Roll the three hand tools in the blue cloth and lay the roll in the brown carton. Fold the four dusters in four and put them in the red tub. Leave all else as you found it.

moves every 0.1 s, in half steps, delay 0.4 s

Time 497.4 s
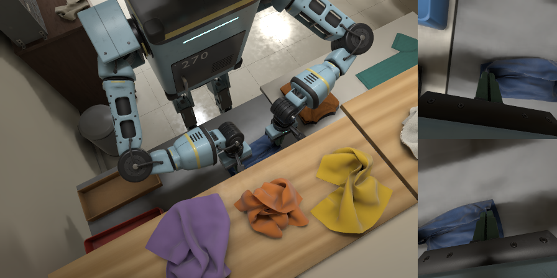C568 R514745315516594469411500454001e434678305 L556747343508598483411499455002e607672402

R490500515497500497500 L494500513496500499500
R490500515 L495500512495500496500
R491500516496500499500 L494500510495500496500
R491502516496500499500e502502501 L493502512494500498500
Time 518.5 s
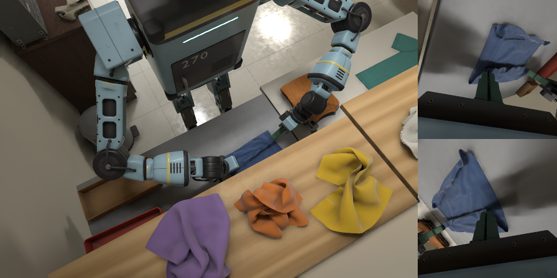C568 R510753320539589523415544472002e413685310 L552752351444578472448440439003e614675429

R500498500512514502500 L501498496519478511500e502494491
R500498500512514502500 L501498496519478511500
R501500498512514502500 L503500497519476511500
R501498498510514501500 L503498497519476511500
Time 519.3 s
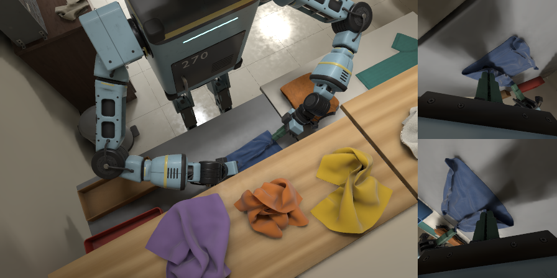C568 R511752320543585530411545500002e412687311 L553751349440575472488457410003e614675428

R501500498512514505500e503496497 L503500497521478510500
R500500500512516505500 L503502497521478510500
R500500497512516505500 L504502495521476510500
R500500500512514505500 L501502496522476508500
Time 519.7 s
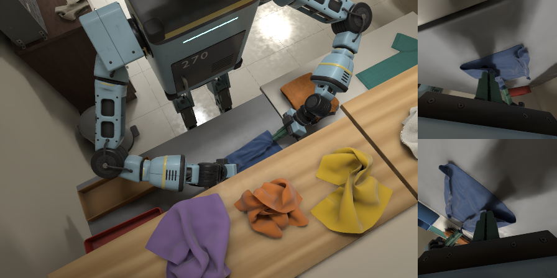C568 R511752320545584531411544512002e411688312 L553750349439574472506469405003e614675427

R500500500512514505500 L501500496522478508500
R501500498512516505500 L503500497521478510500
R501500498512516505500 L503502497521476510500
R501500498512514505500 L501502496519476508500
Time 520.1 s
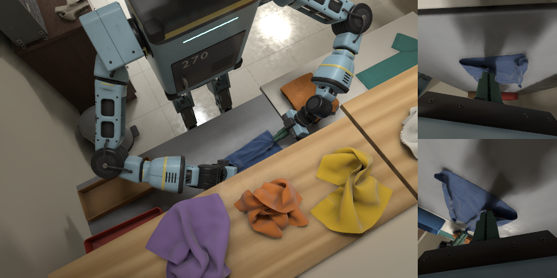C568 R511752320546582534412538528002e411688312 L554751348438574473527488405003e613675426

R501500498510514506500 L501502496520476507500
R501500498510516506500 L503502497522478508500
R501502498510516506500 L503500497521478510500e502494488
R500502497512516505500 L504500495521476510500
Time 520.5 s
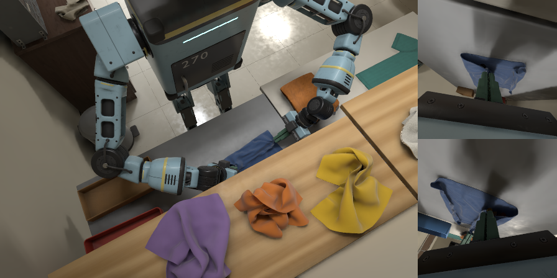C568 R511752320547581536414532539002e411688313 L554751347438574474542503409003e613675425

R501502498513514506500 L504502495522476508500
R500500497512514507500 L503502497522478508500
R501502498512516507500 L501502496520478507500
R501502498510516506500 L501502496520476507500
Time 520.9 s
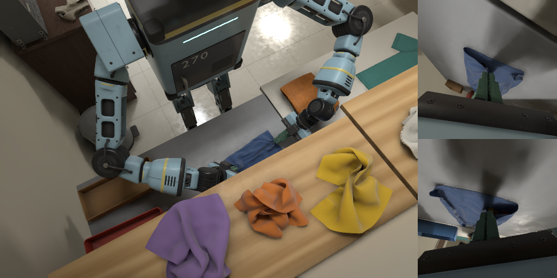C568 R511752319547580537419524553002e411689313 L554751346437574475558523421002e613674423

R501502498510516506500 L503502497522476508500
R501502498510514506500 L503502497519478508500
R501502498507508504500 L503502497512488505500
hold
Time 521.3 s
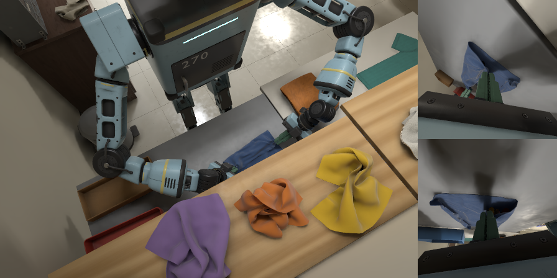C568 R511752319548578539424514564002e412690313 L555751345437574476568538438002e613674422

hold
L500500500500500500500
hold
hold
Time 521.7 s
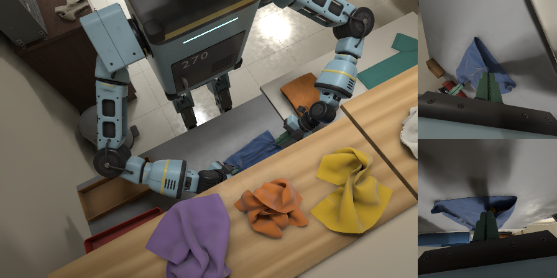C568 R512752318549578540430506571002e412690313 L555752344436574477574549454002e613674421

R501500496500502503500 L503502497500502497500
R501502493500504503500 L507504495500504494500
R501504493502504504500 L508504494501504493500
R502504494502504504500 L508504494501504493500
R502504494502504504500 L505504494500504494500
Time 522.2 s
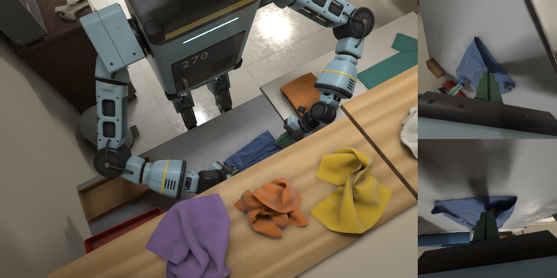C568 R512752318549577540430506571002e412690314 L556752344436574477574549454002e613674421

R500506494 L504506495500504494500
R500506494500502506500 L504506495500504494500
R501504496500504506500 L505506497500504494500
R501506496500506506500 L504508498500504494500
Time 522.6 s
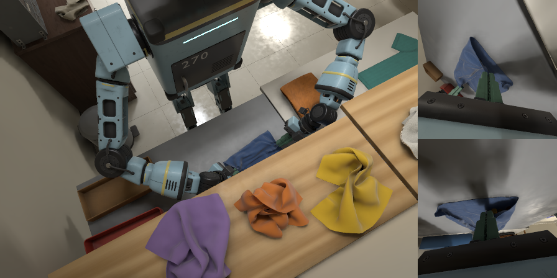C568 R512753317548578540432504573002e413690313 L557753343439577479575546452002e613673419

R501508496500506506500 L503508500500504494500
R501510496500506506500 L501510498500504494500
R500510497502506507500 L501510498500504494500
R500510497503504505500 L501510498500504494500
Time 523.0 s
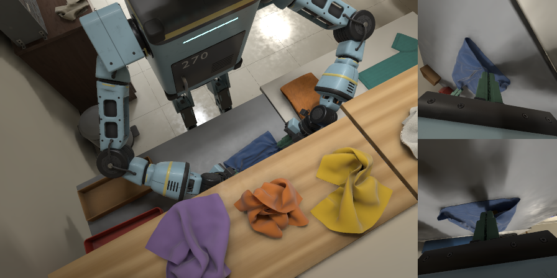C568 R512754316546580539434501575002e415690313 L558754342442579480575543449002e612673417

R500508497502504504500 L503508500500504494500
R498506499500506506500 L502506501500504494500
R499504502502506504500 L499506502
R500504503 L497504503
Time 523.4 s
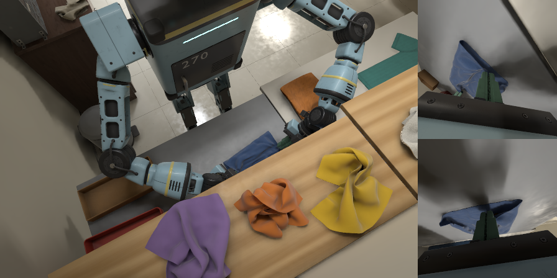C568 R512756315544582538437497578002e416690313 L558756342445581482575539447002e612673415

R497504503502502501500 L498504506
R496502507502502501500 L497502510
R495502509502504501500e497494497 L494502510
Re498494496 L498502506
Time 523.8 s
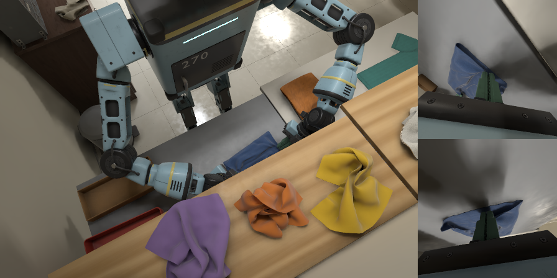C568 R512758315542582538440494580002e417691313 L559757342447583483575536445002e611673414

hold
hold
hold
R497500500503504503500 L500500503503498500500
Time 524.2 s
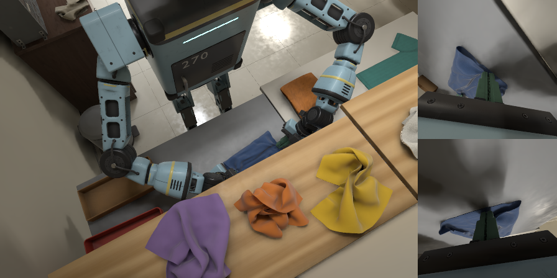C568 R512758316542582538442492581002e416690313 L558758344447583483575536445002e612673415

R494502500505508504500 L500498506
R495502503505508504500 L500498506502496501500
R496500505505508504500 L499500504502496501500
R496500505503508505500 L496500505
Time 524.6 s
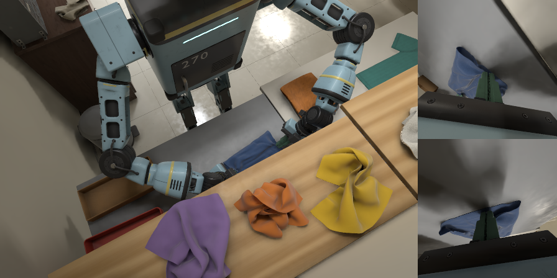C568 R511758316542582538442492581002e416690313 L558758344447583483575536445002e612673415

R497500503502506504500 L496500505
R499500504503506503500 L499500504503498500500
R498500506503506503500 L499500504
R498500506503504503500 L496500505
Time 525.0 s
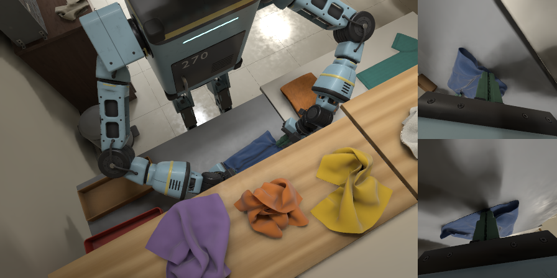C568 R511759317542582538447488584002e415690313 L558758345447583483576538447002e612673416

R496500505503504503500 L496500505500498500500e503494500
R498500506503506503500 L496500507e503492500
R498500506503506503500 L496498507502498501500
R496500505503506503500 L498500506
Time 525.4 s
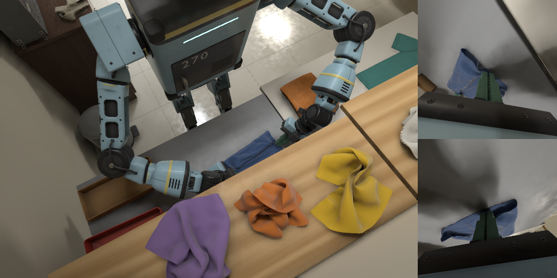C568 R510759318542583538452485586002e415690313 L557758346447583484577539449002e612673416

R496502505502506501500 L498502506
L497500503
R499500502
R499500502502500501500
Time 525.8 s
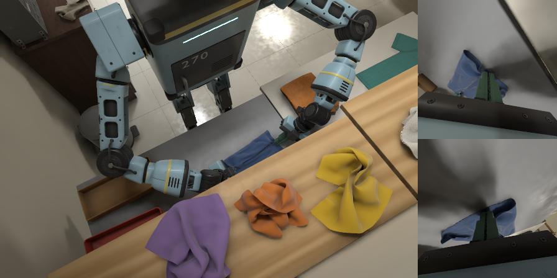C568 R509758319542583538456482588002e414690313 L556758347447583483577539450002e613672417

R500500500
hold
hold
hold
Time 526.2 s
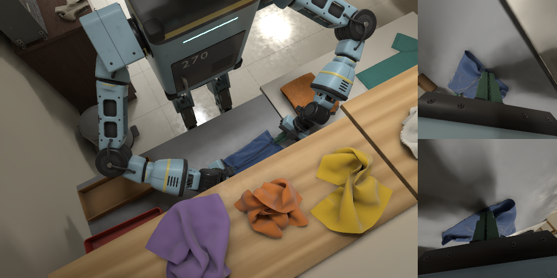C568 R509759320542583537458481589002e413691314 L556758348447583483577539450002e613672417

hold
R500500500500500500512 L500500500500500500512
L503498500
R500498500
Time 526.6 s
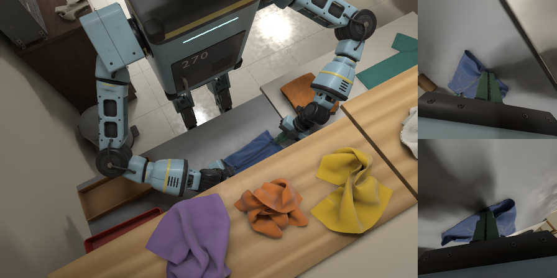C568 R509759320542582538458480589002e413691314 L556758348447583483577539450002e613672417

R498500499 L501498498
R500498497 L500498500
L500498500
hold
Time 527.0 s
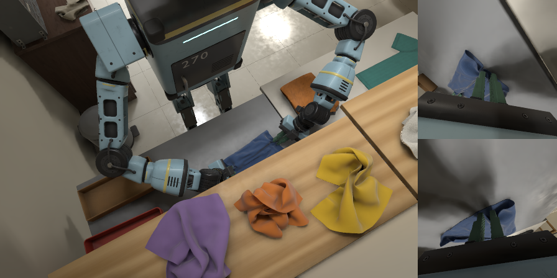C568 R509758320542582538458480589013e413690314 L556758348447583483577539450014e613672417

hold
hold
R497494497 L504492501498502499500
R494486495 L507486501497504495500
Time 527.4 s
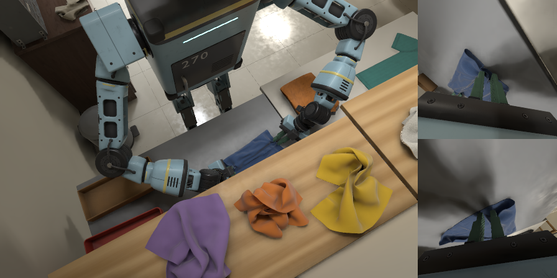C568 R509758319542583538458480589014e413690313 L556757348447583483577539450014e613671417

R492482494 L509484502495504493500
R491484495 L507486504497506495500
R492482494 L509484502495506496500
R494484492 L509486502495506496500
R497490495 L504492501
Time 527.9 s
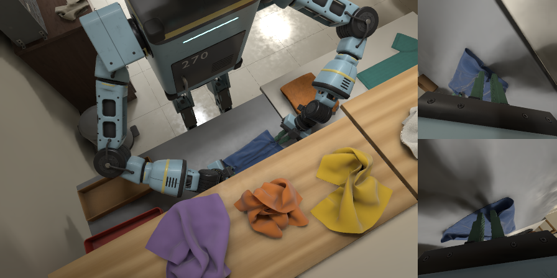C568 R508756319542583538458480589014e412690313 L557755348449584483577536448014e614670418

L500496500
hold
L500500500
R500500500497498500516 L500500500498502499516
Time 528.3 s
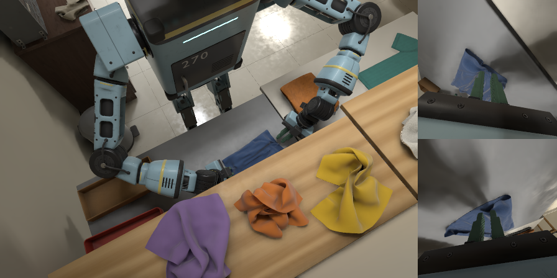C568 R506753317542583538458480589014e410688312 L559752349451585482576532444014e615668419

R503496497490490499500 L500498500495512493500
R507494495483480499500 L498494499492526488500
R507492495480476499500 L497492497489532485500
R508492494480476499500 L497492497489532485500
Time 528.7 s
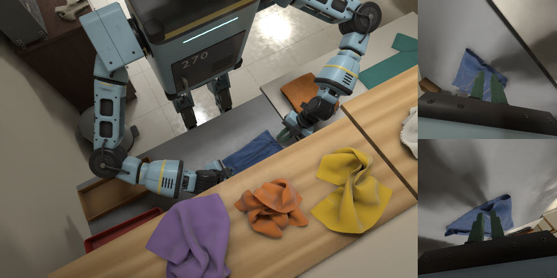C568 R506752317542582538458480589014e410688312 L559752349451585482576532444014e615667419

R508492491480476499500 L498494499490530487500
R508492494480476499500 L500494497489530488500
R509492492478476498500 L498494499487532487500e500488484
R508494494478476498500 L497494497489532485500
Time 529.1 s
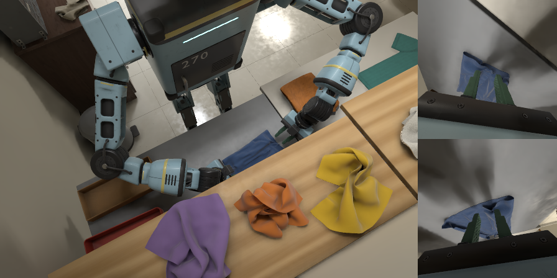C568 R507751316537587533445492583030e412686311 L559751348456588485566521428030e615666417

R509494492480476499500 L498494496489532485500
R509494492479476500500e516484490 L500496497489530485500
R509496492479476500500 L500498497490530487500
R509496492480476499500 L498496496490532487500
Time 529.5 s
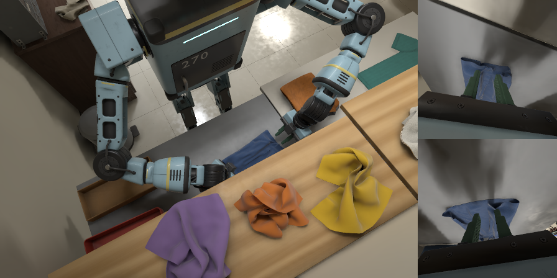C568 R509750315534590526432504574030e415684309 L558749348461591487551510415030e615664415

R509498492480476499500 L498498496489532485500
R511496491478476498500 L498498496487530487500
R511498491478476498500 L498498496487530487500
R511498491480476499500 L498498496490532487500
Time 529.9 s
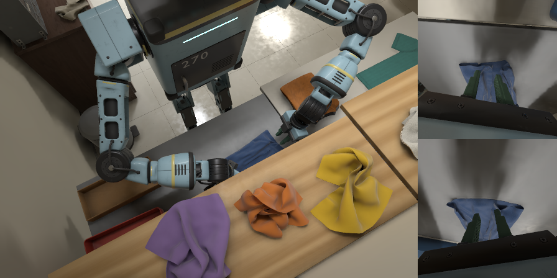C568 R511748313530594516419516556030e418682307 L558748347469594488527496404030e614663412

R509498492482476503500 L500500494493532486500e495488478
R509500492482476506500 L498500496496532486500
R509502492484478507500 L500500497496534486500
R511500491484478507500 L500500497496534486500
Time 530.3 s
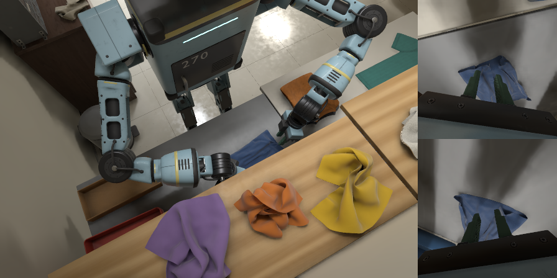C568 R514748311529595506410525537030e421680306 L558748346476596486502486401030e614662409

R509502492482476509500e528484495 L500502497497532485500
R511500491482476509500 L498502496499532486500
R511500491485476508500 L500502494497532487500
R509504492485476508500 L501504496499532486500
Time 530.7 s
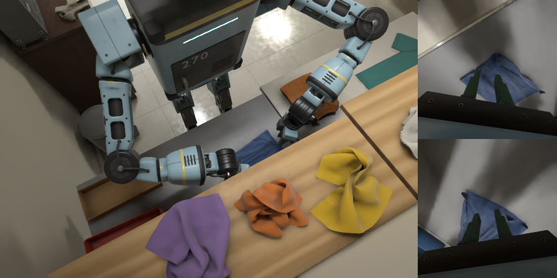C568 R516748309525597498405525517030e426679305 L557748345483598487475483405030e613660405

R511502491484478507500 L500502494497534485500
R511502491484478507500 L500502494496534486500e491488477
R512500492484476507500 L498502496497532487500
R511502491482476509500 L500502494497532487500
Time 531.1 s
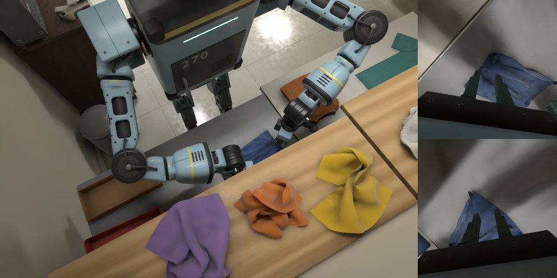C568 R518748307520598490402519495030e432676304 L557749345491599489451486414030e610658400

R511504491482476509500 L500504494499534486500
R511504491484476507500 L500504494497534485500
R513502490484478507500 L498504493496532486500
R512504492485480508500e524488499 L500504494497530487500
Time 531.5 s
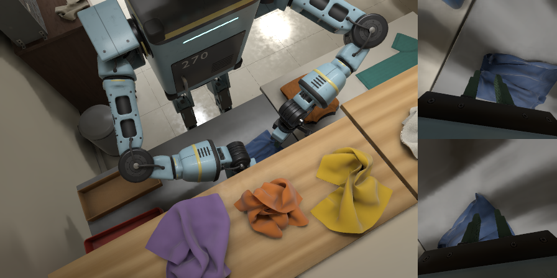C568 R520749305517597481404512476030e437675304 L557749343499599488429491430030e608657395

R508504496491486505500 L500502497499518492500
hold
R500500500 L498500499
hold
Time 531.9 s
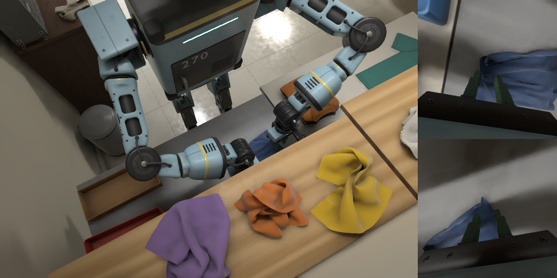C568 R523750303515595472409502458030e441673304 L557750342506599485413498450030e606656391

hold
Le505514512
Le508534525
L502500501500500500500e509546533
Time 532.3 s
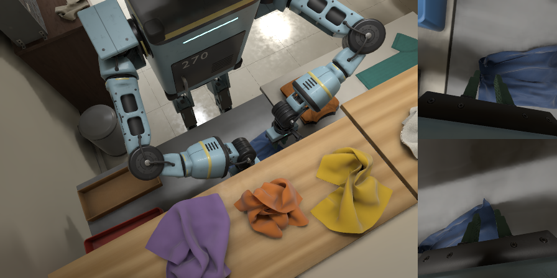C568 R524750302515594469411500455030e444672304 L557750342508599485411500455030e605655390

Le506548534
Le503546531
Le500546528
Le497548529
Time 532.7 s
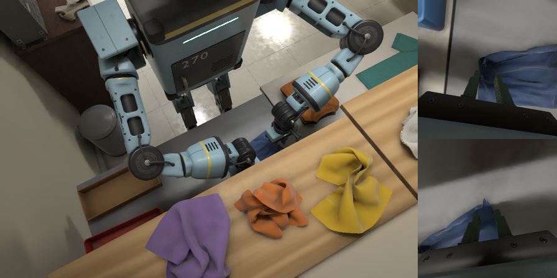C568 R524750302515594470411500455030e444672304 L557750342508599485411500455030e606659392

Le494546529
hold
hold
hold
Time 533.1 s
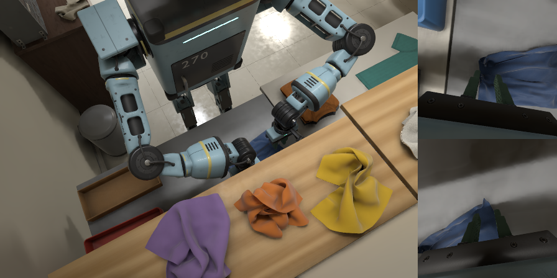C568 R523750303515594470411500455030e444672304 L557750342507599485411500455030e606669399

hold
hold
R504504493503500500500 L506506492502500501500
R510508485504500501500 L512510486503500503500
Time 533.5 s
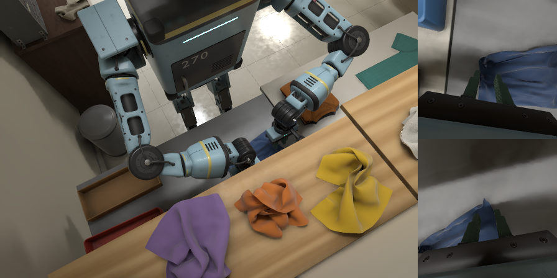C568 R524750302515594470411500455030e444672304 L557750342508599485411500455030e606675403

R509512484503500503500 L512512486506500502500
R509514486503500503500 L509514489506500502500
R506516490504500501500 L505516491506500502500
R503516490504500501500 L504518493
R504520493503500503500 L505520494503500503500
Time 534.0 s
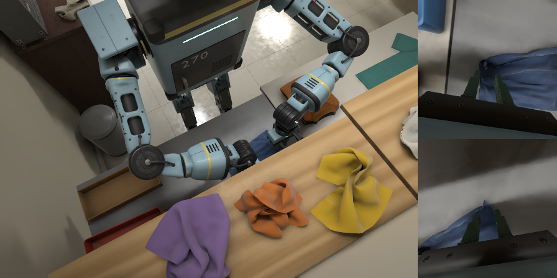C568 R524751301515595471411500455030e444672304 L558751340507599486411500455030e605675402

R504520495503500503500 L504520495503500503500
R503512497 L501514496
hold
R498500499
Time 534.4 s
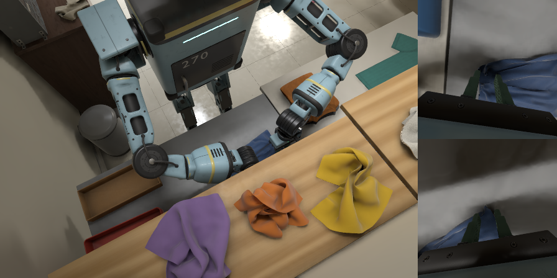C568 R526754299514596474411500455030e446674306 L559754338505599490411500455030e604676400

hold
R500500500500500500496 L500500503500500500496
R500500500
R500500500500500500496 L500500500500500500496
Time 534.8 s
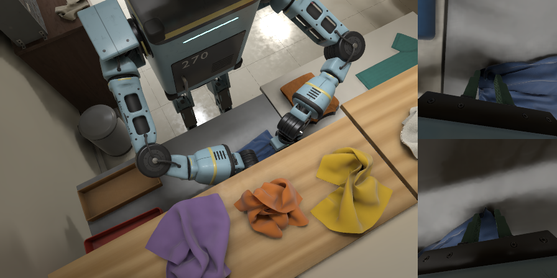C568 R526757298512596476411500455030e448675307 L560758337504600491411500455030e603678400

hold
R500500500500500500496 L500500500500500500496
hold
R500500500500500500496 L500500500500500500496
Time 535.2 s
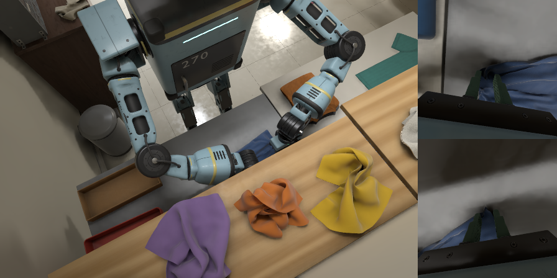C568 R526757298512596475411500455026e448675307 L560758338504600491411500455026e603678400

hold
R500500500500500500496 L500500500500500500496
hold
R500500500500500500497 L500500500500500500497
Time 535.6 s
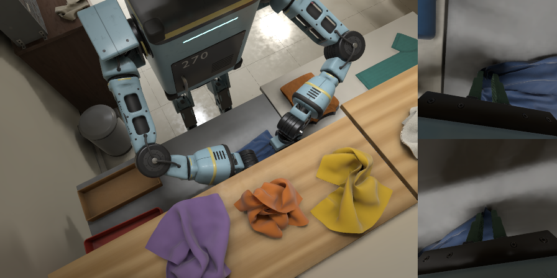C568 R526757298512596475411500455018e448675307 L560758338504600491411500455018e603678400

hold
R500500500500500500497 L500500500500500500497
hold
hold
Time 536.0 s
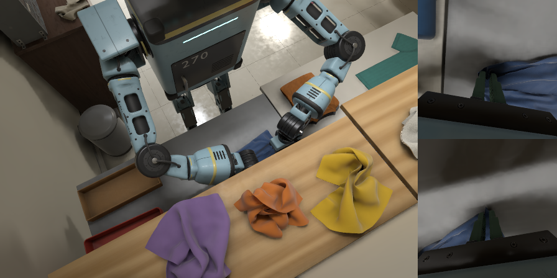C568 R526757298512596475411500455009e448675307 L560758338504600491411500455010e603678400

hold
hold
L500500500500500500505
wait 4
R500500500500500500528
hold
hold
hold
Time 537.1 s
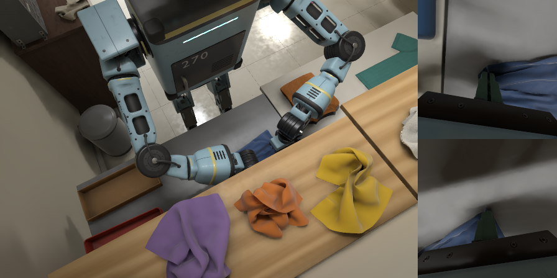C568 R526757298512596475411500455000e448675307 L560758338504600491411500455003e603678400

hold
hold
hold
hold
